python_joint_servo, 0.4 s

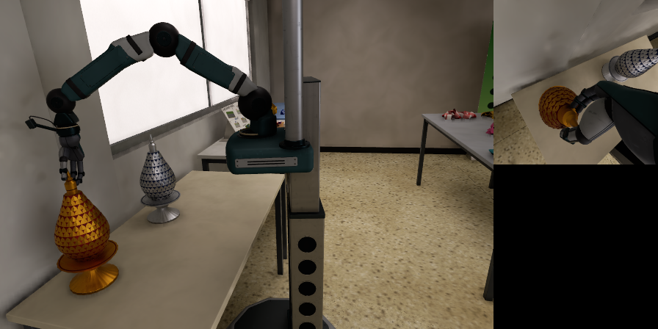R joints -17 45 76 58 98, 634 210 369, -10 59 -80, 13 -79 -60, 44, tips 15 17 125, 24 76 125, 7 76 125. Torso joints 783. Base. Camera -9 1052 677, 10 -94 -31, -99 -8 -6
arm.servo_j([-0.298, 0.794, 1.328, 1.017, 1.706])
arm.gripper.move(0.044)
arm.move_thumb(0.015, 0.017, 0.125)
arm.move_index(0.024, 0.076, 0.125)
arm.move_middle(0.007, 0.076, 0.125)
torso.move(0.783)
base.move(0.000, 0.000, 0.000)

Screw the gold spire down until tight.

arm.servo_j([-0.297, 0.915, 1.102, 1.124, 0.780])
arm.gripper.move(0.043)
arm.move_index(0.023, 0.076, 0.125)
arm.move_middle(0.007, 0.075, 0.125)
